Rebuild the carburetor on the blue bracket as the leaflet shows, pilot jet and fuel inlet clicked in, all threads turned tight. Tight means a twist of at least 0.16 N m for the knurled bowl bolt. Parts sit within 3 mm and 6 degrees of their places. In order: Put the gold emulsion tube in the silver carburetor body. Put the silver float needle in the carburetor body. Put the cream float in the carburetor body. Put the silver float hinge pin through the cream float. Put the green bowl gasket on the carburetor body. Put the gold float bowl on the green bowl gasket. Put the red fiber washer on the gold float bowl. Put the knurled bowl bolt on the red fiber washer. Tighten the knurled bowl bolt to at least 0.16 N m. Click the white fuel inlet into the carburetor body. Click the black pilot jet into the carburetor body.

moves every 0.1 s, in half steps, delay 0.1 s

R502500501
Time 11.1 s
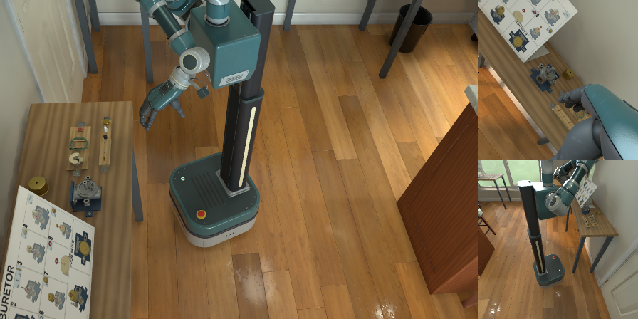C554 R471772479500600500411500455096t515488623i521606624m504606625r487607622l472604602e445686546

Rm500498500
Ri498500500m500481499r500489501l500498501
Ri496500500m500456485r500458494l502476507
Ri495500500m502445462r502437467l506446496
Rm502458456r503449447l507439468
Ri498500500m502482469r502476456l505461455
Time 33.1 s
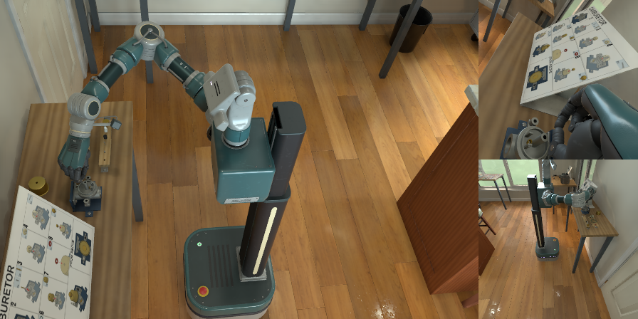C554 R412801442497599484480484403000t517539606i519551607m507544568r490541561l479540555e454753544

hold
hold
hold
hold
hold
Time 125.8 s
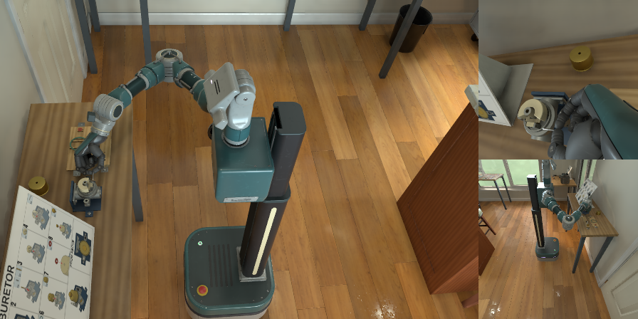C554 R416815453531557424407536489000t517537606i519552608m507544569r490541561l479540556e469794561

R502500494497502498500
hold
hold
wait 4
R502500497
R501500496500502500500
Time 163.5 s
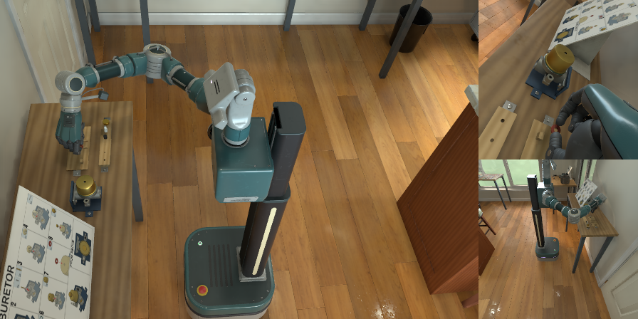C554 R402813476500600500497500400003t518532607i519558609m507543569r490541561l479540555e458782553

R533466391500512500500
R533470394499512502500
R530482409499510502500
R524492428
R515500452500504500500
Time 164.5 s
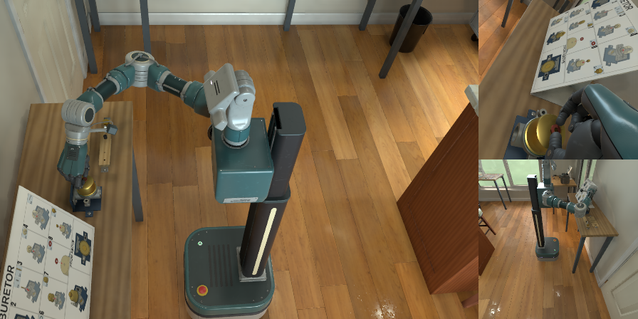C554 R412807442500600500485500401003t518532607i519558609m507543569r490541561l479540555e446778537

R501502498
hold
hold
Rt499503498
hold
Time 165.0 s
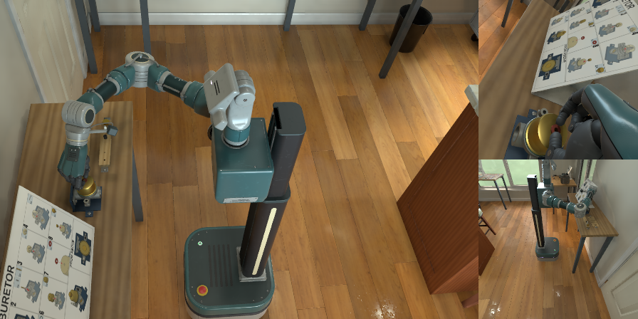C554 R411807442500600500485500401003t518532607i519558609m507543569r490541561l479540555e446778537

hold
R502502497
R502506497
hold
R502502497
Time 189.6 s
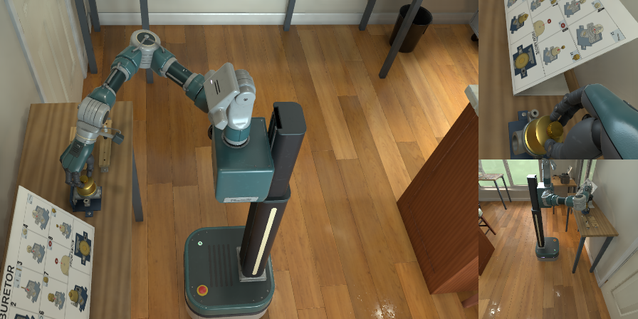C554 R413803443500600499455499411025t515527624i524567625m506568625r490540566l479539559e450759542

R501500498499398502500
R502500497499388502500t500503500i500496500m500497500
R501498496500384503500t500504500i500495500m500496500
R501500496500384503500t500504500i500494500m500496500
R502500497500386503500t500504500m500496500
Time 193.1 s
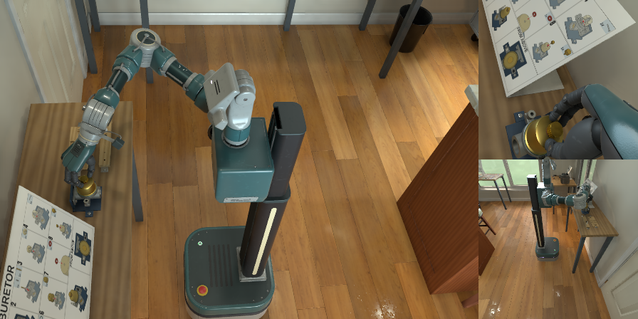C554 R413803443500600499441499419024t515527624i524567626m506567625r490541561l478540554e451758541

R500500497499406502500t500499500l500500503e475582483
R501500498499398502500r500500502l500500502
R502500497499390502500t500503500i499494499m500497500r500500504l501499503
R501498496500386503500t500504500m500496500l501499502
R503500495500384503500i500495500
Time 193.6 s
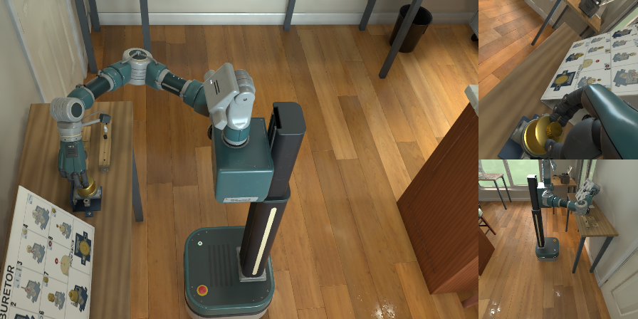C554 R412803443500600498525498403022t515528624i524564625m506566625r490540565l479539559e445773535

R502500497500384503500t500504500i500501500m500496500
R502500497502398501500t501503499i500499499m500499500
R502498497502438501500t501508498i499496498m500498499r500500497l500500498e484490440
R504498498503490502500t501512496i499493498m500497498
R504498501504550501500t499513496r500500497l501500497
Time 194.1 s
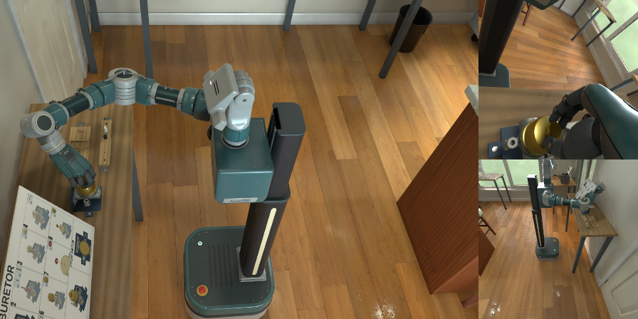C554 R412803442500600497585498448017t516530624i524563625m506562624r490540565l479539559e437775514

R504498501503592500500t499510497r500500497l501501497e526502582
R502498501501612498500i499495499r500500497
R503498500501614498500t503510498r500500497l500500498e540486592
R503498500500612497500t504511497i499493498m500496499r500500497l500500498
R503498500500610500500t504512497l500500498
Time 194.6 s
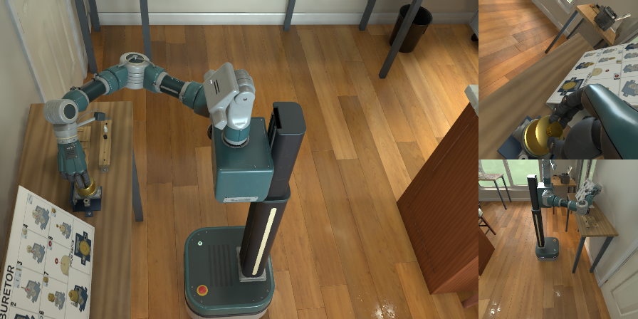C554 R412803443500600499521499402015t513532624i524562625m506562624r490540560l479540555e443774532

R504498498500606500500m500495499r500501497l500501498
R504498498500600500500i498492498l500501498
R504498498500596500500t504512496e512458511
R504498498500596500500e499472492
R504500498500600500500t505512497m499495498r499501499l500501499
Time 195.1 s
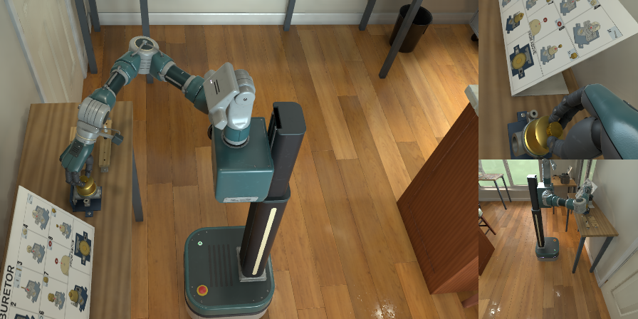C554 R412803443500600498438499422015t513532624i524562625m506562624r490541557l478541552e449766542

R505500496500606500500
R505498496501612498500
R505498496501616498500r500502499e465456407
R503498495503618500500t502507498i499495498m500497499r500501500
R503500495503616500500t500501500i500499500m500499500r500499500e478442389
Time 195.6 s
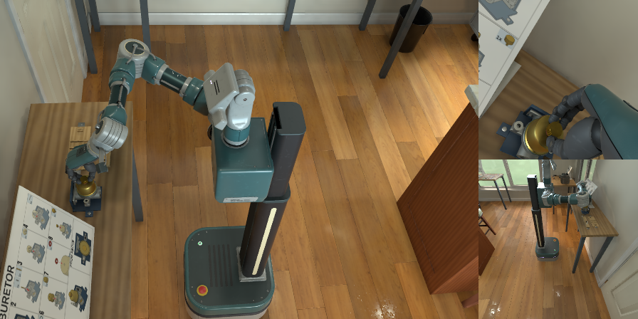C554 R413803443501600497401501515015t514532624i524562626m505561624r490543556l478542551e442756523

R505500496503598500500t500499500i500501500m500501500e494430405
R504498498503558502500t501498500i500501500m500502500r500499500
Rt501498500i500502500m500502500
Rt500497500i500502500m500501500
Rt500497500i499503500m500502500
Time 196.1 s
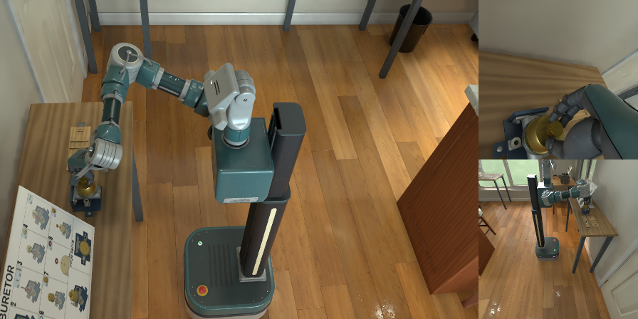C554 R413803442499600498418501557020t514530624i524565626m505565625r490541556l478542551e441747511

Rm500501500
Rr500500503l500499501
R501498498500484500500t501499500m501501500r500499504l501498505e509486511
R500498500500444500500r500501505l500499504
R502498501500406500500i501500499r500499506l501498504e524504588
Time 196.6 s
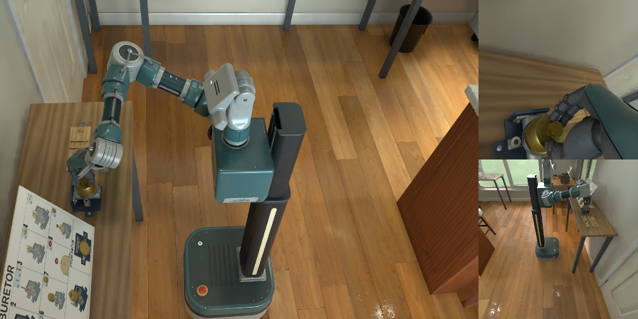C554 R413803442500600498413501550025t515527624i523568626m506566625r490541559l478540554e441746511

R502500501499388502500t500499500l501498503
R502498501500386503500l501499504
R501498498500388503500r500500502l500500502e530542592
R501498498498392503500
R501498498498398503500l500500501
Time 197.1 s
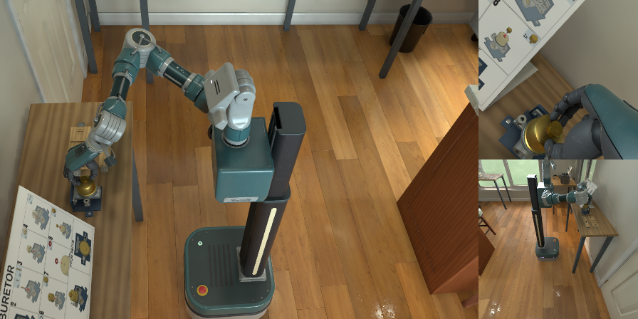C554 R413803443500600499409500459026t515527624i524568625m506567625r490540565l479539559e448752533

R500500500499404502500r500500501
R500498497499406502500
R499498494497408500500
R501498496497406500500e477580484
R501500498499398502500e466592461
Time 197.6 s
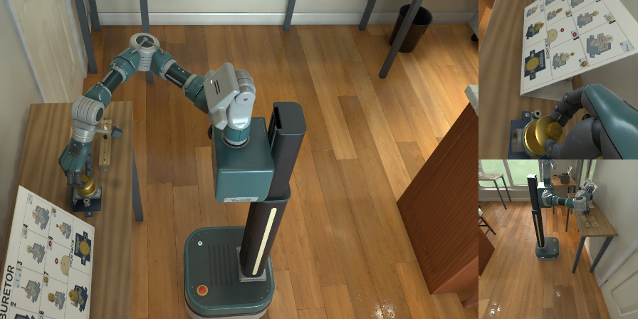C554 R412803443500600499469499405026t515526624i524568625m506567625r490540566l479539560e450762542

R501502498499390502500t500503500i500498500m500497500
R501500496500386503500t500504500i500497500m500496500
R502498494500384503500i500497500
R502500497500384503500t500503500i500497500m500496500e461500399
R502500497502398501500t500499500i500496500
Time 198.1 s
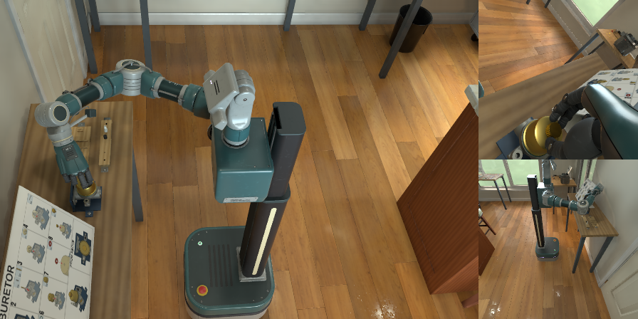C554 R412803443499600497561498421020t515529624i524565625m506563625r490540566l479539560e440777526

R504498498502438501500
R503498500503490500500t500503499i499500500m499500500
R503500502503550500500t501511498i499499500m500498499r500500497l500501498
R503500502503592500500t501515496i499496498m500496498l501500497e524500583
R503500502501612498500i499494498m500495498r500500497l501501497
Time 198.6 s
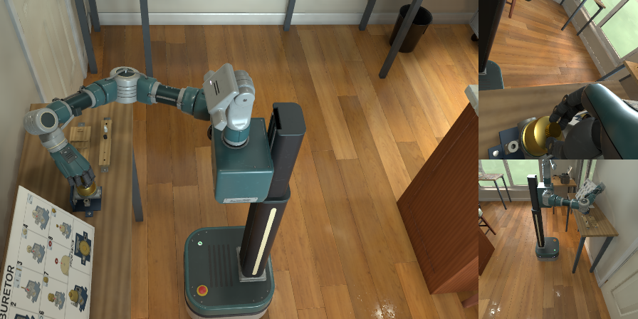C554 R412803443500600498565499424015t513532624i523563625m506561625r490540564l479539558e439776522

R504498501501614498500t504512497i499493498m500493498r500500497l501501497
R506498499501612498500r500500497e539480579
R506498499500610500500r500500497l500500498
R506500499498606499500m499493497r500500497l500500498
R507500497498604499500
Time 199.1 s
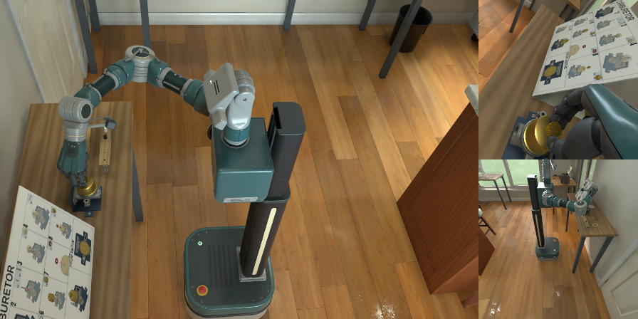C554 R412803443500600499483499401015t513532624i524563625m507561625r490540560l479540555e446772538

R507500497498602499500r500501497l500501498
R507500497500600500500
R505500496501602498500
R506500495501608498500t505511497i499492498r500501499l500501499
R506500495501614498500
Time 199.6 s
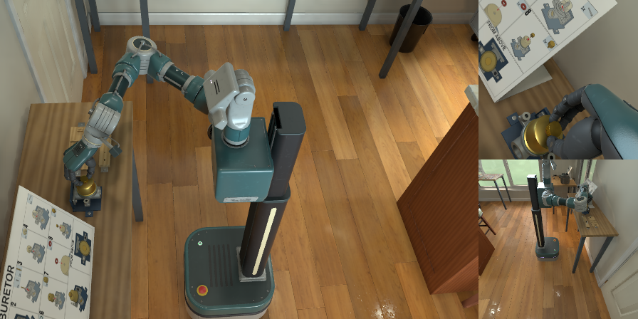C554 R412803443501600498413500451014t514532624i524563625m506560625r490541557l478541552e448764539

R505500493500616500500
R505500493503616500500t502506499i499496499m500497499e467462398
R505500493503616500500t499500500i500501500m500501500e482430390
R503500495503568500500t500499500r500499500e507412431
R502498497503484502500t500498500i500502500m500502500e522444511
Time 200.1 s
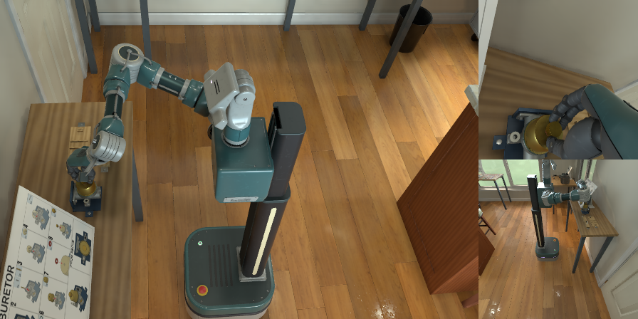C554 R413803443500600497411501545016t513531624i524564625m506562625r490542557l478542551e440753517

R502498501500416503500t501498500i500502500m500501500
R502500501499388502500t500497500i500503500m500502500
R500500500499386502500
R501500498500388503500i500501500
R501498498500392503500t500499500m500502500r500500502l500499501
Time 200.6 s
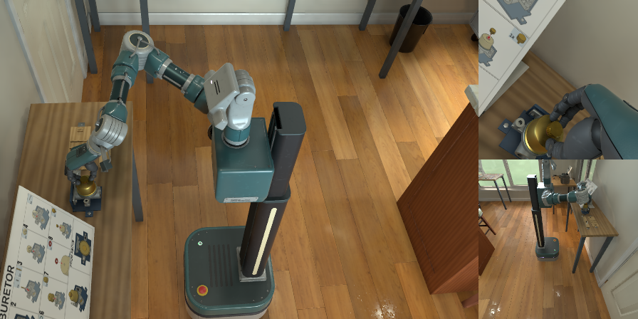C554 R413803443500600498404500473023t514528624i524567625m505565625r490541557l478542551e446752531

R501498498498398503500t501499500l501497503
R500498497498402503500m501502500r500501505e513536534
R500498497499406502500t501499500r500499504l501499505
R500498497499408502500r500500503l500500504e486560495
R500500497499404502500r499500502e473586476
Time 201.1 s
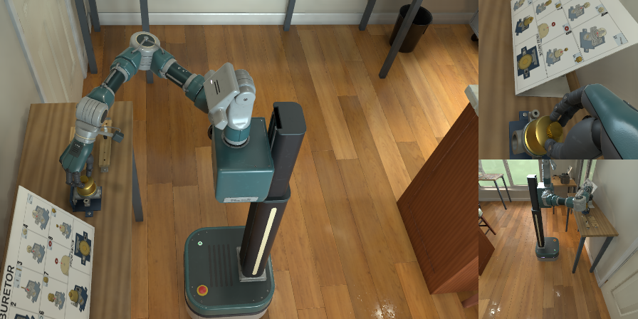C554 R412803443499600499459499409025t515527624i524567625m506567625r491540562l479539556e450761542

R501502498500394500500r499500502l500500502
R502500497500388500500t500504500i500495500m500495500r500500504l500500502
R502498494499386502500
R503498495500384503500t500504500i500494500m500495500r500500502
R502498497500384503500t500499500i500499500m500499500
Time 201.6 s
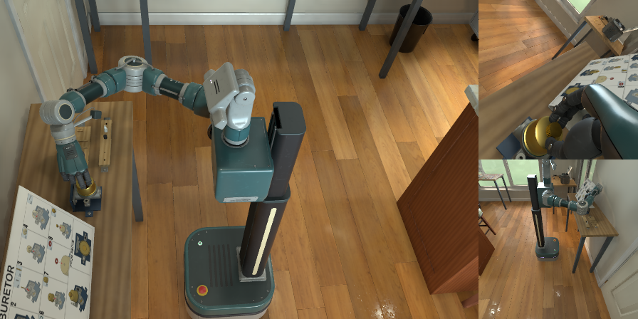C554 R412803443500600498549498413019t515530624i524563626m506563625r490540566l478539559e442776529

R502498497500408503500t501505499i499497499m500498499r500500499e472490414
R502500497502452501500t501511497i499495498m500496498r500500497l501500497
R503500500504510501500t501514496i499493498m500495498
R503500502503564500500r500500497
R503498502501600498500t501514496i499493498m499496499r500500497l501500497e529502591
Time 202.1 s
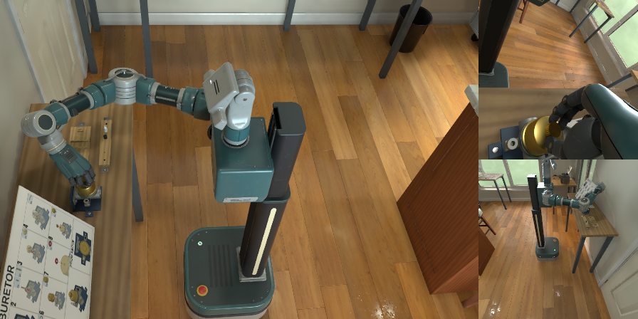C554 R412803442500600498580499440015t514531624i524562625m507560624r490540563l479539557e437776515

R504498501501614498500
R504498501501616498500t504512497m500495498r500500497
R504500498500612500500t505512497m500494498r500500497l500500498
R504500498498608499500e537468563
R506500499498604499500i498493498r500501497l500501498
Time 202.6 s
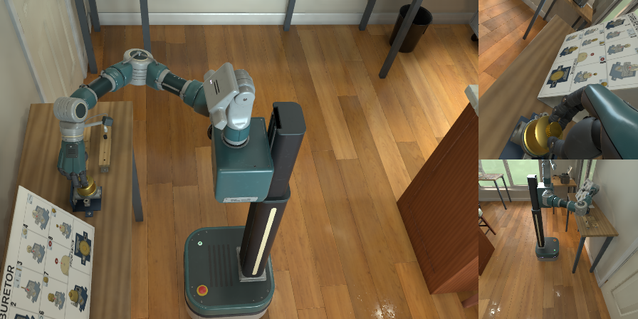C554 R412803443500600499496499400014t513532624i524562625m506560625r490540559l479539554e445774536

R506500499498602499500
R507500497500602500500
R507500497501602498500e489484480
R505500496501606498500t505511497r499501499l500501499
R505500496501610498500
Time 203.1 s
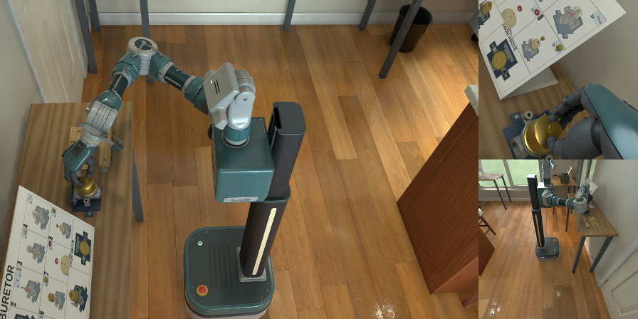C554 R412803443500600498420499440014t513532624i523563626m506561625r490541557l479540552e448766540

R506500495500614500500e466458417
R506500495501616498500t503509497i499493498m500496498r500501499l500501500e466454405
R505500493501616498500t501504499i500497499m500498499e475438397
R505500493503612500500t500499500i500501500m500501500r500499500l500499500e490418393
R503498495504580501500r500499501l500499500e501430422
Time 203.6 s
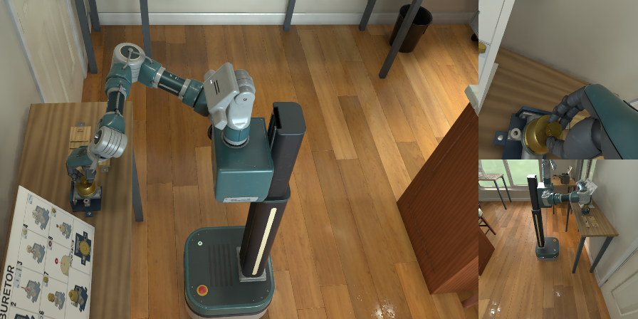C554 R413803443500600497406501534015t513532624i524563626m506561624r490542556l478542551e441756520

Rt501498500i499502500m500501500
R503500500500510500500t500497500i500502500m500501500
R502500501t500496500i500503500m500502500
Ri500503500
Rm500502500r500500501l501500501
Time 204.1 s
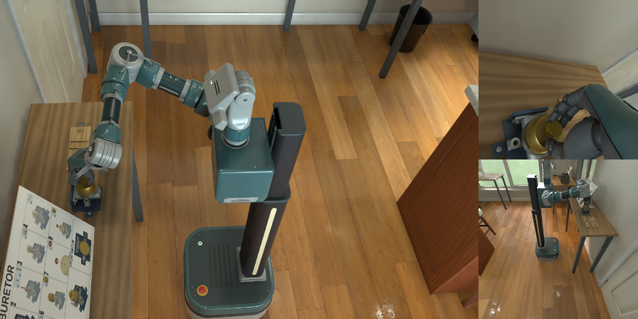C554 R413803443500600498418501557023t514528624i524567626m506565625r490541557l478541551e441747511

R502498497502496501500t501499500r500500502l500500503
R501498498502464501500i500499500m500501500r500499506l501499503e511486530
R502500501502422501500r500499504l501498506
R503498502499394502500l501499504e527512600
R503500502499386502500m500501500r500500502l500500504
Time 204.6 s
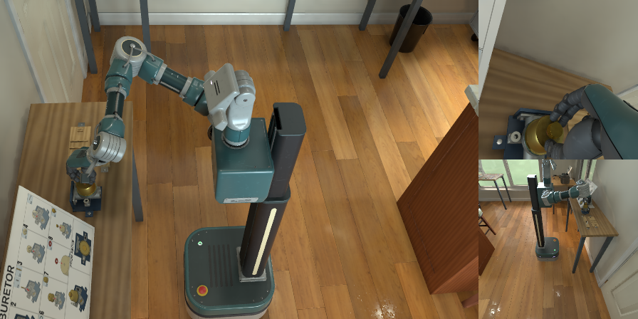C554 R413803443500600499403500526025t515527624i524567626m506567625r490540562l479539556e443746516

R500498500499386502500r500500502l500500502
R501500498500388503500r500500502l500500502e529546584
R500498497498394503500r500500502
R502498497498402503500r500500502
R501498498499406502500
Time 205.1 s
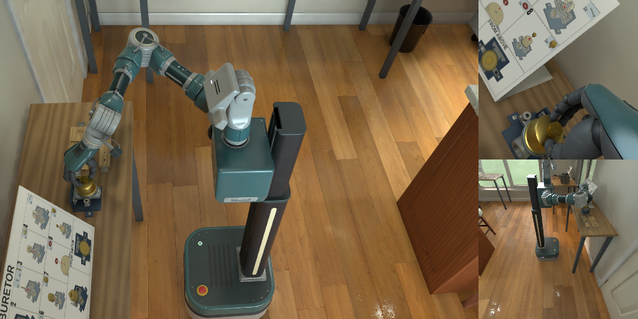C554 R413803443500600499423499436025t515527624i524567626m506567625r490540565l478539560e450755538

R500498497499408502500
R498498496497408500500e483568493
R501498496499402502500e471588472
R501500498499392502500i500498500m500499500
R501500498499386502500t500504501i500494500m500495500
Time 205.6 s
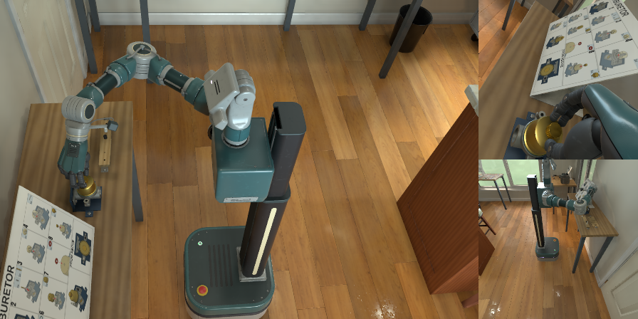C554 R412803443499600499495499400025t515527624i524567626m506567625r490540566l479539560e447770539

R502498497499384502500
R503500495500384503500t500504500m500495500
R502500497502386504500i500497499m501500500
R502500497502416501500t501507498i499495499m500498499r500500499l500500499e475490421
Rt501512496i499493497m500496497r500500497l501500497
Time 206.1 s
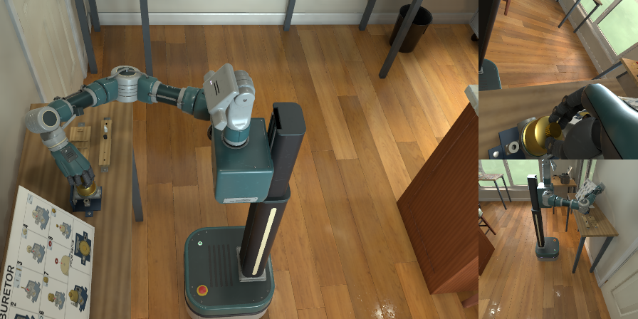C554 R412803442500600497581499441018t515530625i524563626m506563625r490540566l479539560e438777518

R502498501503522500500t501514496i499492498m500495498
R504500501503574500500t501514496i499491497m500495498r500500497
R504498501503606500500m500496499r500500497l501500498e531502595
R504498501501614498500l501500498
R504498501501614498500r500500497l500500498
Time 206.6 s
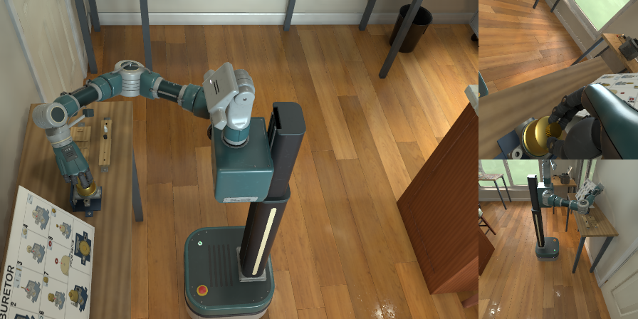C554 R412803443500600499548499412015t513531624i524561626m506561624r490540561l479539556e440776524

R504498501500612500500t504513496r500500497l500500498
R504498501500608500500e536462560
R506498499498604499500t505513496m500495498r500501498l500501498
R506498499498602499500
R507500497500600500500
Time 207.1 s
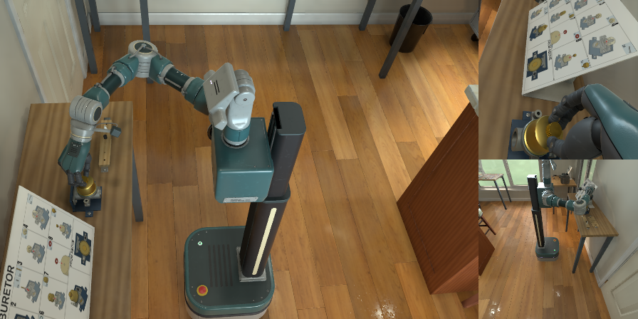C554 R412803443500600498450498413015t514532624i524562626m506561624r490540558l479540553e449768542

R507500497501602498500i498490497r499501499l500501499e487478476
R505498496501606498500
R505500496501612498500
R506498495500616500500t504512497m499494498r500501499l500501499e465460414
R506498495503616500500t503509498i498492498m499496499e464462401
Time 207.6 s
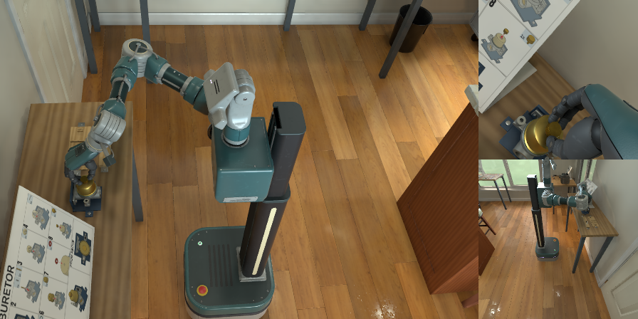C554 R413803443501600498402500479014t514532624i524562626m507561624r490541557l478541552e445763534

R505500493503616500500t501503499i499497499m500499499e475442394
R505500493503600500500t500499500i500501500m501501500r500499501l500499501e495414403
R504498498502526501500t500499500m501502500e516424470
R503498500502446501500t500498500i500502500m500501500
R502498504502398501500t500497500i500502500m500501500
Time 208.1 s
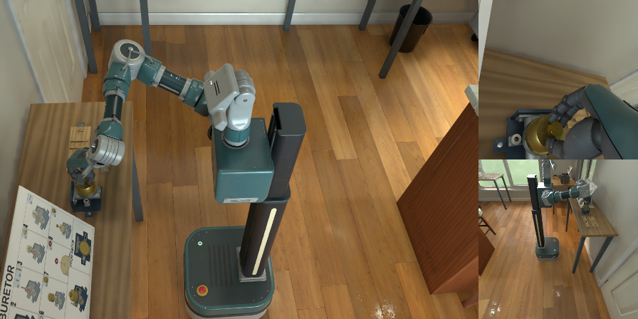C554 R413803442500600498405501531019t514531624i524564626m506564625r490541557l478541552e443747518

R502498501500386503500t500497500i500503500m500502500
R501500498500386503500
R500498497499390502500
R500498497499396502500i500501499r500500502l501500502
R498498499498402503500t501499500e519536545
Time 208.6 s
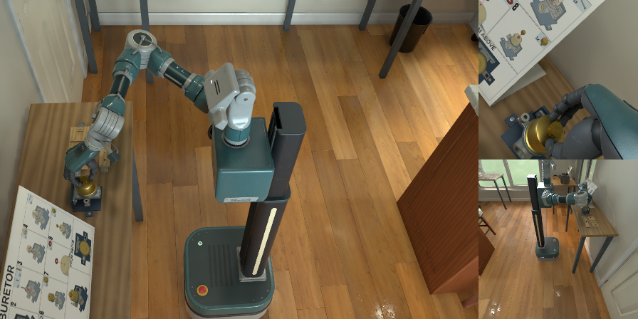C554 R413803443500600499416500446024t514528624i524567626m506566625r490541557l478541552e448755536

R498500499498404503500r500501504
R500498497499408502500m500501500r500500504l500500502e494550505
R501498496500406500500i499500500l501498503e479576485
R500500497500400500500l501498503e468580463
R501502498499390502500t500502500i500498500m500498500r500499504l500499504
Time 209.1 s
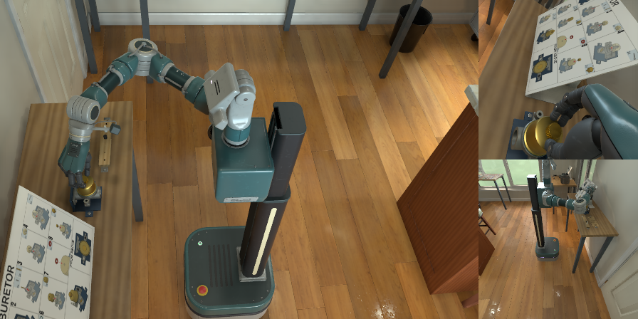C554 R412803443500600499492499400025t515527624i524568625m506567625r490541563l479539557e447772538

R502500497499386502500t500504500i500496500m500496500l500500503
R503500495500384503500i500496500
R502498497500384503500t500503500i500496500m500496500
R502498497500392503500t500499500i500501500m500501500
R502498497502430501500t500505499i500499500m500499500r500501499l500500499e480488432
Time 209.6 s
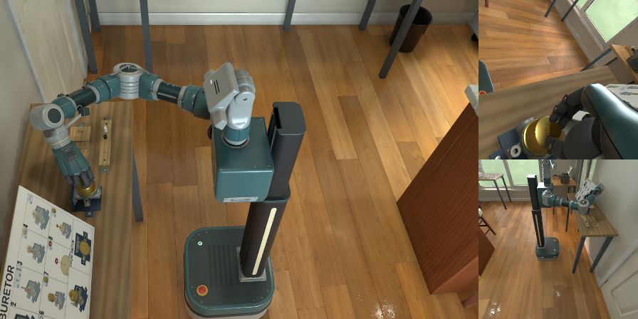C554 R412803443500600497573498432018t515530624i524564625m506563625r490540566l479539560e439777522

R502498497503478500500t501510497i499496498m500497498r500500497l500500497
R504498501503538500500t501513496i499494498m499495498l501500497
R504500501503586500500r500500497e523504578
R504498501503610500500t502513496i499495499m500497499r500500497l501501498
R504498501501616498500t503512497m500496499r500500497l501500498
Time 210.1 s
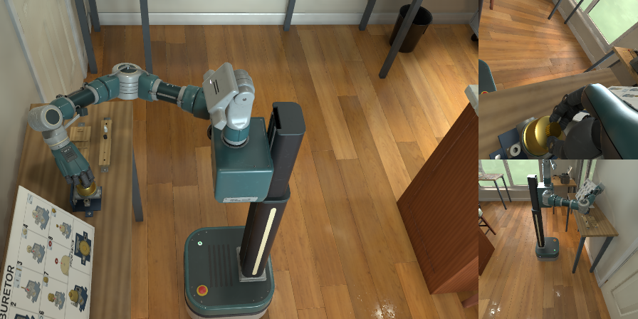C554 R412803443500600499552499415015t513532623i524563625m506561624r490540562l479539556e440776526

R506498499498614499500t504511497i499494499r500500497l500500498e542480586
R506498499498612499500r500500497l500500498
R506498499500608500500l500500498
R504500498500604500500r500501497l500501498
R505500496500600500500
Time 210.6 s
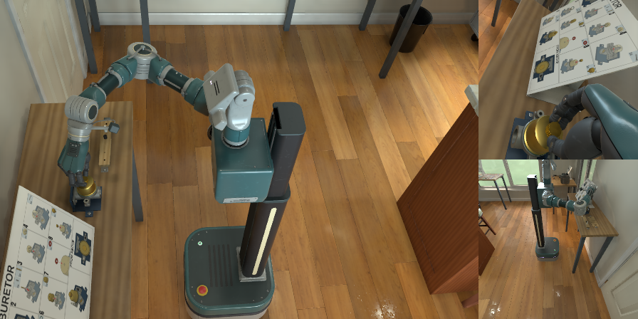C554 R412803443500600499469499405015t514532623i523563625m506561624r490540559l479540553e448771540

R505500496498600499500e497478493
R505500496498602499500t504511497r499501499l500501499e484486471
R505500496501608498500
R505500496501614498500
R505500493501616498500i499493498r500502499e465458411
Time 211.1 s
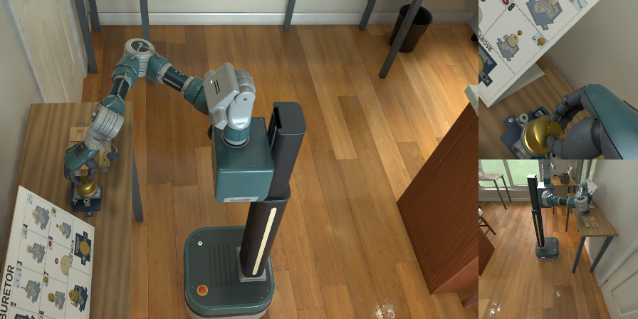C554 R413803443501600498406500465015t514533623i524563625m506561624r490541557l478541551e446764536

R505500493502616501500t502507498i499496499m500497499r500501500e468450399
R505500493503616500500t501501500i500499500m500499500r500499500e481426391
R503500495503600500500t500499500i500501500m500501500r500499500e496420404
R502498497502560501500t501498500i500502500m500501500
R503498500t501498500i500502500m500501500
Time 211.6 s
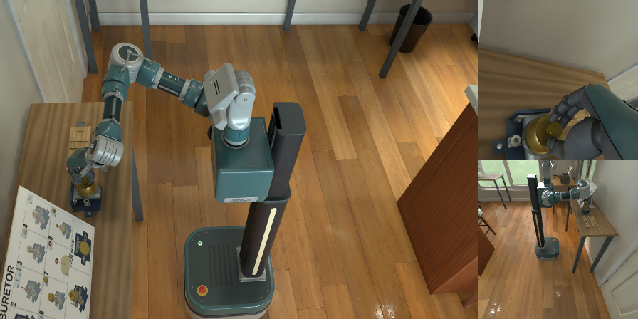C554 R413803442500600498417501556018t513531624i524565625m506564625r490541556l478541551e441748511

Rt501498500i500502500m500501499
hold
Rt500498500m500501500r500499502l500499501
Ri500501500m500502501r500498503l500499504
R501500498500484500500t501498501r500499506l500499503e509484511
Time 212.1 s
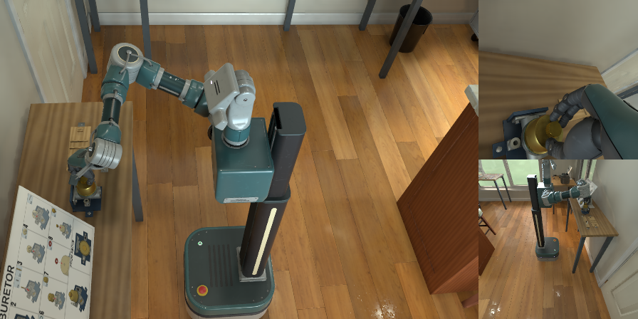C554 R413803442499600498418501557023t514529624i524567625m506565624r490540558l478540553e441748510

R501500498500442500500t501498501r500500504l501498503
R502498501502406501500r500499503l501499504e523502585
R503498502500388503500m500501500r500500502l501499504
R502498501500386503500r500500502l500501503
R501500498499388502500r500500502l500500502e531544595
